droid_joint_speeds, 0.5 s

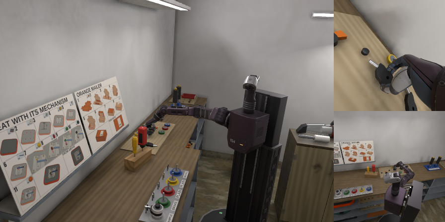R joints 120 117 -113 79 72 -55 6, 248 -684 41, 0 -1 -100, 75 -66 0, 33, tips 12 16 104, 20 62 105, 5 61 105, -9 34 52, -18 34 47. Torso joints 557. Base. Camera 1317 777 817, -61 -73 -32, -77 63 4

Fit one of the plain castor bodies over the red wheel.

[-0.17, 0.22, 0.29, 0.67, -0.53, -0.46, 1.02, 0.78, 0.000, 0.000, 0.000, 0.000, -0.002, -0.001, 0.001, -0.002, -0.002, 0.000, 0.000, -0.003, -0.001, 0.001, -0.005, 0.000, 0.000, 0.000, 0.000]
